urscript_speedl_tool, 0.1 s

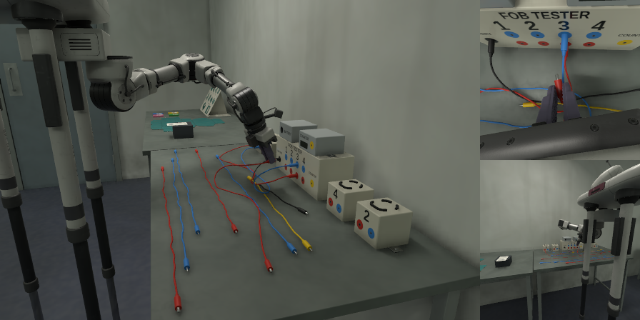R 98 316 1056, 37 90 21, 50 0 -87, 10. Base. Camera 1239, 0 29 96, 100 1 0

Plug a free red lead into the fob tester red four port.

speedl(in_tool([0.023, 0.132, 0.101, -0.22, -0.04, 0.44]), a=5)
rq_move(254)
set_base([0.000, 0.000, 0.00])
